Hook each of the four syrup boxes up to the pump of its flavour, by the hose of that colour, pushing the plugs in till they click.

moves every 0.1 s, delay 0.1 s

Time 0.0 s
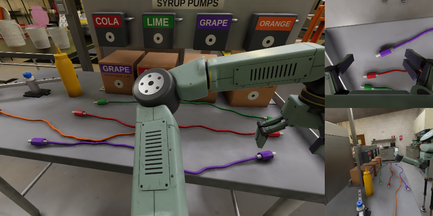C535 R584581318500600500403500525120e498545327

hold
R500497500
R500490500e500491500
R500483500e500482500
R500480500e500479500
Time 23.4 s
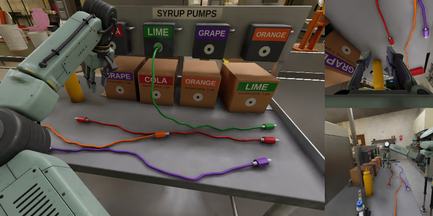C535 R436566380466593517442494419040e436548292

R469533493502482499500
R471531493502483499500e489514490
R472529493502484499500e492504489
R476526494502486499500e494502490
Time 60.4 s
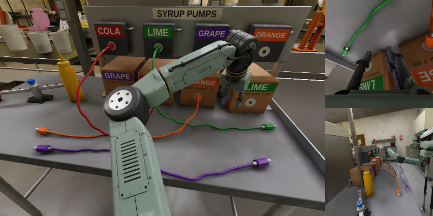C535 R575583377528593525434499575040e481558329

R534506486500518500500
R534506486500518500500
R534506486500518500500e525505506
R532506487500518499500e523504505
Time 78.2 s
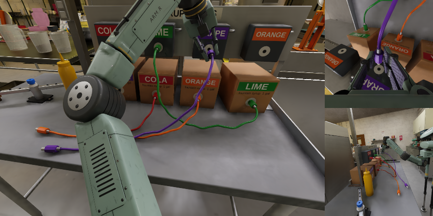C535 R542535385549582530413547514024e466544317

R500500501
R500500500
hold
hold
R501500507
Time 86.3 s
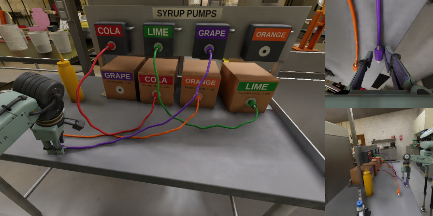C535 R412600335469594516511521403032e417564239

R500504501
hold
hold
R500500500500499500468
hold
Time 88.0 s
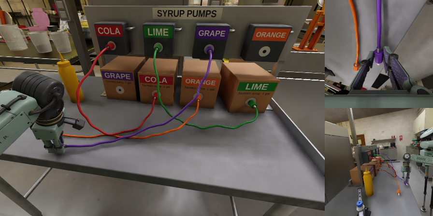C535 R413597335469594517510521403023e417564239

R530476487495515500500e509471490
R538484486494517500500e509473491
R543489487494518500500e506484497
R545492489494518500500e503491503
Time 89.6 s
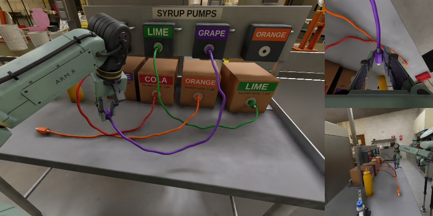C535 R454573350472595515419485443023e426546268

R488522539498518506500e502512520
R492527538499519506500e501514519
R493527538499519506500e502514519
R492524539499518506500e504512519
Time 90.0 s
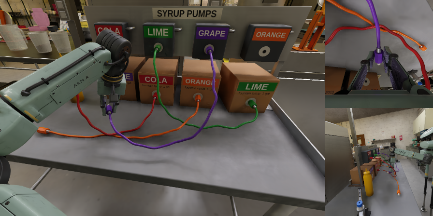C535 R450583366469593519408477468023e427551278

R490517543500518507500e506510520
R489509544501518506500e508507521
R489503544501518506500e509506520
R489501543501518506500e510504519
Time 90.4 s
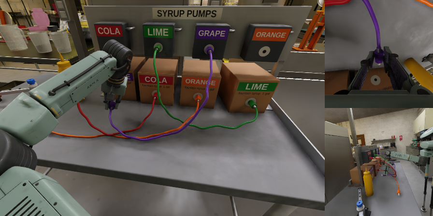C535 R446589385468591527405468494023e430555287

R493500538501515506500
R496499531501512505500
R499499522501507503500
R500500514502503501500
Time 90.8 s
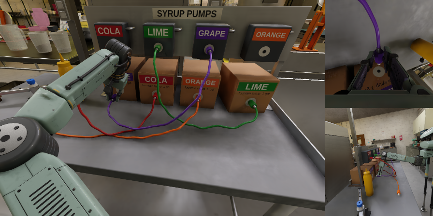C535 R444588401468589533409461514023e436556297

R500500507
hold
hold
hold
hold
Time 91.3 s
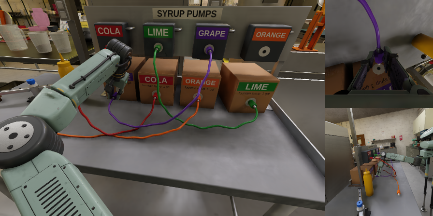C535 R444588403468588535409461514023e436557298

R500500506499501500500
R501499513498501500500
R502500515
R502500512500500501500
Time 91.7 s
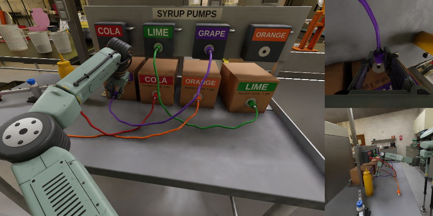C535 R444588407468589533409462515023e440557302

R502500509
R501499507
R501500506
R501500504
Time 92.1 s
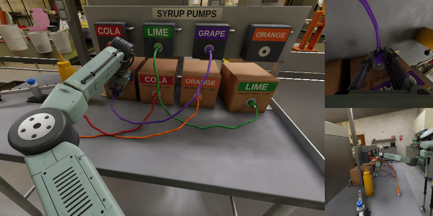C535 R445588410468588534409461515023e442557305

R500500503
hold
hold
R501500506502501500500e502497502
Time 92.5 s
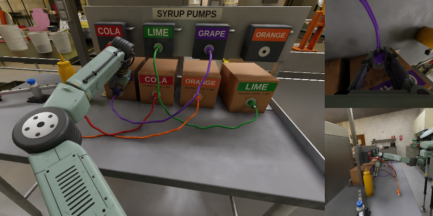C535 R445588410468589533409461515023e443558306

R501500510
R502500512503501500500
R502500513
R502500513504501500500
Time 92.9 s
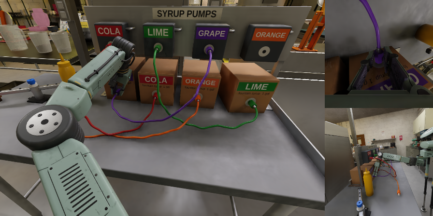C535 R445588412468588534409461516023e444557307

R502500514
R502500514
hold
hold
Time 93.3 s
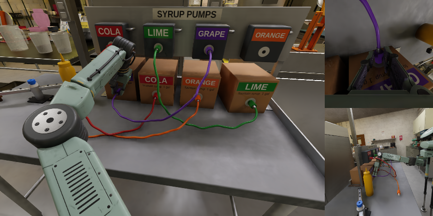C535 R445588414468589533409461516023e445557309

hold
hold
hold
R501500505503500500500
R500500499501500500500
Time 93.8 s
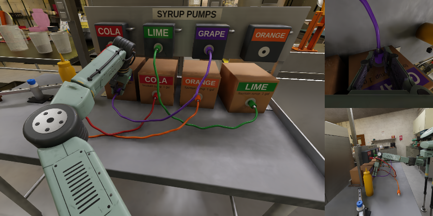C535 R445588414468589533409461516023e446557309

R499500498
hold
hold
R500500502
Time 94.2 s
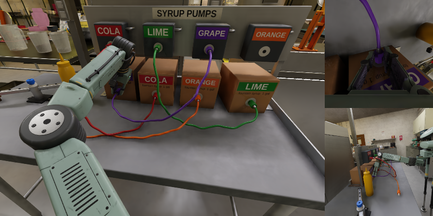C535 R445588413468588534409461516023e445557307

R501500505501500500500
R501500507502501500500
R501500510503501500500
R501500511504501500500
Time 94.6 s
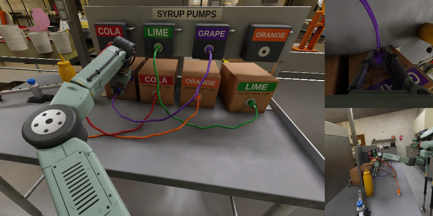C535 R445588414468589534409461516023e445558309

R502500513
R502500513505501500500
hold
hold
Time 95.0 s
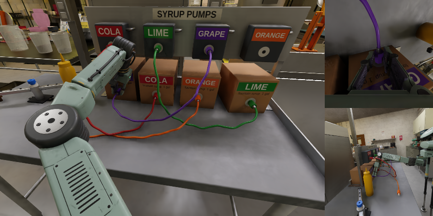C535 R446588414468589534409462516023e445558309

hold
hold
R501500505502500500500
R500500500501499501500
R499500498500500501500e498495496
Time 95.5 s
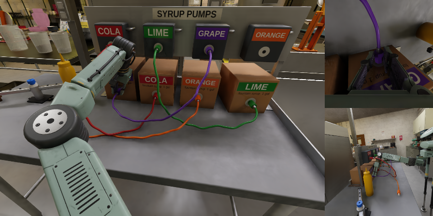C535 R446588414468589534409461516023e445558309

hold
hold
hold
R500500499500500500516
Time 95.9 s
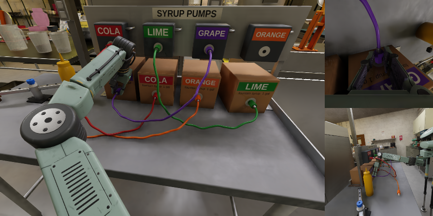C535 R445588414468588534409461515023e445557308

hold
hold
hold
hold
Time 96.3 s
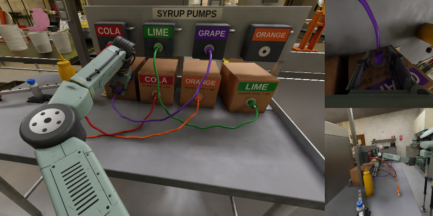C535 R445588413468588534409461515040e445557308

hold
R501496498
R503491495500499500500
R506484486500497498500
R510477474500494496500
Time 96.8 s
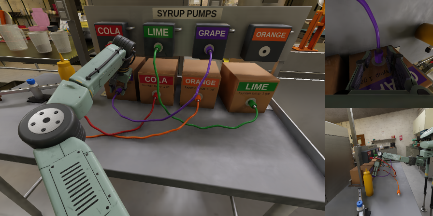C535 R446587412467588534409461515040e445556307

R511475463501491494500
R512478454502488493500e482487472
R512482448502485491500e479489467
R511486445502484490500e479493466
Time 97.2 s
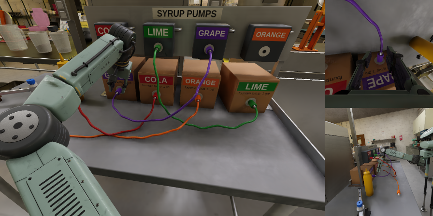C535 R451577398470590532405468503040e439551298

R510490445503484489500e478498463
R509492445504484489500e479501462
R508493444504483489500e480503460
R505495445504483490500e482504460
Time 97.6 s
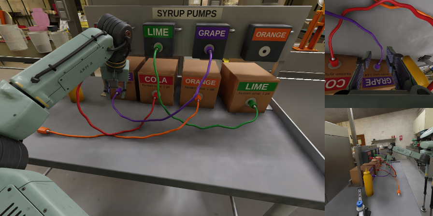C535 R455572374476592531404483478040e429549282

R501496443504483491500e483506457
R497496444503483492500e486504453
R491497445503483492500e491495442
R485497448503483493500e495495441
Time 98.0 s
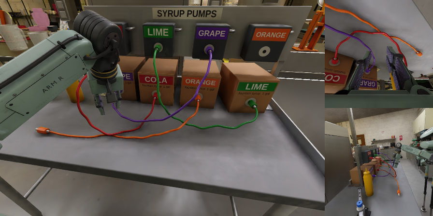C535 R456570350480592533411497454040e422551262

R475499455503482494500e496504447
R463502467502482495500e497511458
R452504480501482496500e502502463
R446505492501483498500e506493471
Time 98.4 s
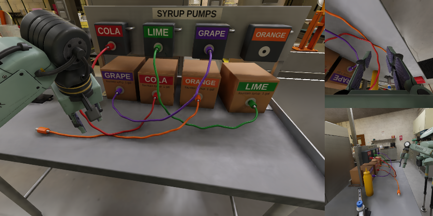C535 R445569331479592533426507433040e420552240

R444507501500484500500e504494486
R444508508499485501500e501497500
R446510514499486501500e499499511
R449512519499486501500e498500518
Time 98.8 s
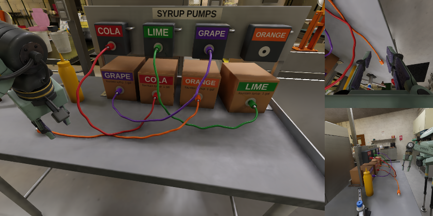C535 R422572331474593527444508417040e421551233

R453515525499487502500e497500526
R456517530498488502500e496505536
R459519534498489502500e496509543
R465521536497490502500e500507544
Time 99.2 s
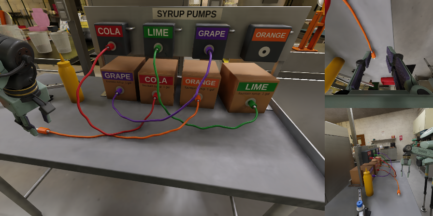C535 R399579342468593518463505407040e420553249

R470519534497492503500
R476516530498493503500
R482512523499495502500
R489508514500497501500
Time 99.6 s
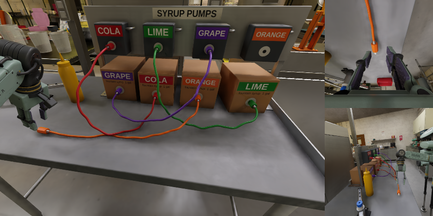C535 R386587355464593510475500403040e421555265

R494504508500499501500
hold
hold
hold
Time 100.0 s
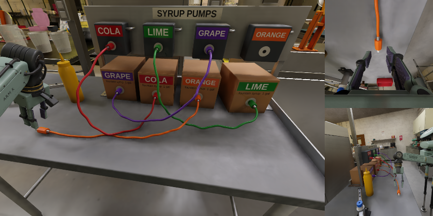C535 R384588358464593508477500403040e422556267

hold
hold
R500504501
R501509501500499500500
R501517501
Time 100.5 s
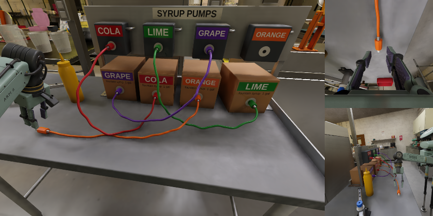C535 R384589358463593509477500403040e421556267

R501523500e496510497
R500523500500499500500e497508497
R501519501
R501514500
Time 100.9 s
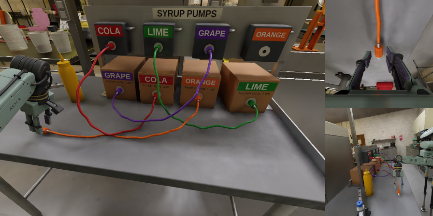C535 R384597358463593508478500402040e420560266

R500508500
R500503500
hold
R500500500500500500460
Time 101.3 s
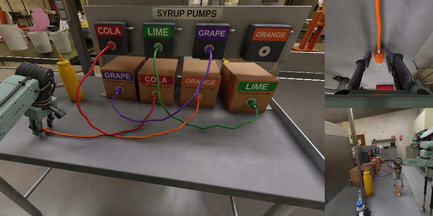C535 R384601358463593508478500402040e420562266

hold
hold
hold
hold
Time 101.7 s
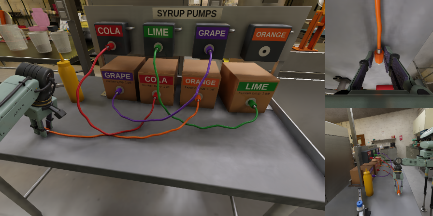C535 R384601358463593508478500402025e419562266

hold
hold
hold
hold
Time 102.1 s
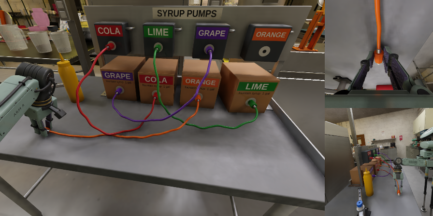C535 R384601358463593508478500402024e419562266

hold
R501494499
R505488495501501500500
R515484485502503499500
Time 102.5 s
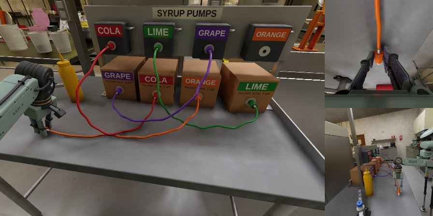C535 R385600358463593508478500402024e420561266

R525483475503506499500e496492465
R532485468503507499500e496494456
R537488463504508498500e497499452
R539492464504509497500e499503454
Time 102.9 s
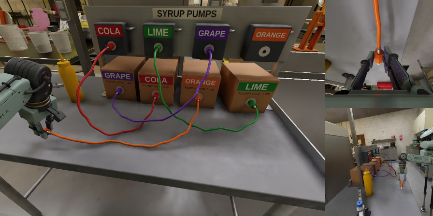C535 R398593345465592518468506405024e418559247

R542492465503509497500e501504458
R545492470503509497500e502505466
R549493474503510497500e499516474
R550494478503509497500e495529489
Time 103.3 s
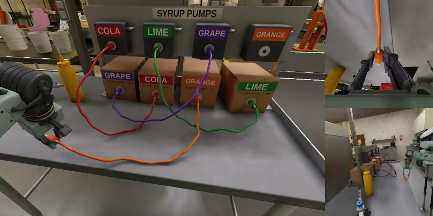C535 R417589332471592528455513411024e418563231

R551494481503509497500e494533500
R553494485503510497500
R554494489503510497500e499505502
R554494491502509496500e501491501
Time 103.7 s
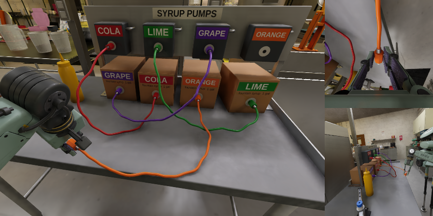C535 R437587325477591535445518418024e417571230

R554493492502509496500e503482500
R555492494503509496500e505476499
R556492496503509496500e504477506
R556491497503510496500e503482516
